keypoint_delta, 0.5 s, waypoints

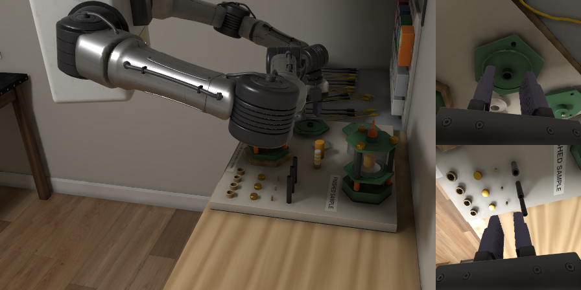R 124 538 1021, 0 100 -1, 93 0 -37, 18. L 244 647 1351, -1 100 0, 97 1 23, 36. Base. Camera 728, -3 48 88, 100 6 0

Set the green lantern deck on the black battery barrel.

R500500500 L500527499501499500501500500 B500500500
